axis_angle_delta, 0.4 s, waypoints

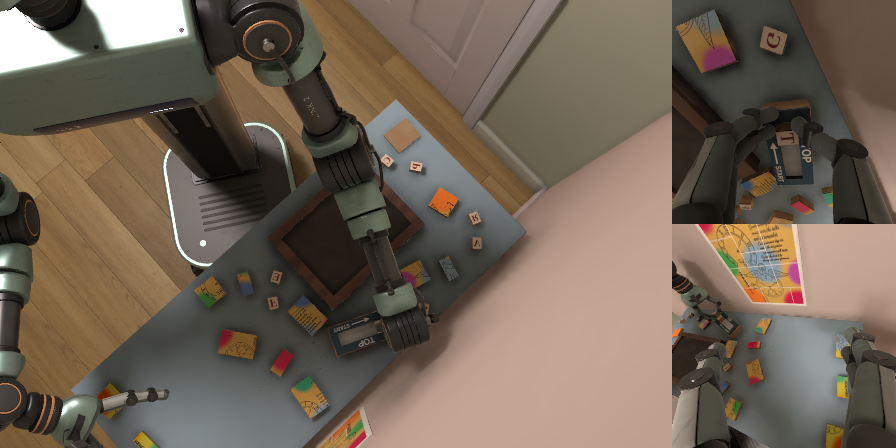R 596 -121 283, 41 68 -61, 74 -64 -22, 126, tips 0 -75 146, 12 74 147, -12 74 147. L 508 364 60, -5 -1 -100, 100 -7 -5, 15, tips 0 16 144, 12 -14 146, -12 -17 146. Base. Camera 486 249 1361, -16 3 -99, 21 98 0

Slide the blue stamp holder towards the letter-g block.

right position: 0.0 0.0 0.0; rotation: 0.34 -0.94 0.01 0.1
left position: 0.1 -0.1 0.0; rotation: -0.28 -0.18 -0.94 0.5; gripper: 1.7; thumb: 0.0 0.2 0.1; index: 0.0 -0.2 0.1; middle: 0.0 0.0 0.0
base: -0.1 0.0 0.0
